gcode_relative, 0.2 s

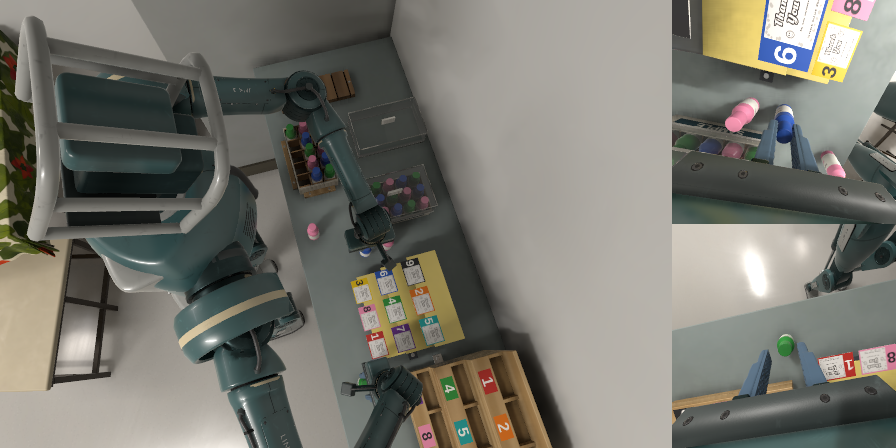R 196 -431 909, -24 5 -97, 20 98 1, 37. L 356 -133 888, 0 0 -100, -98 21 0, 19. Base. Camera 171 -325 1973, 12 25 -96, 89 -46 0

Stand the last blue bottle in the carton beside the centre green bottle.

T2 G91 G1 X0.2 Y0.6 Z38.5 A0.0 B0.0 C0.0 S0.0
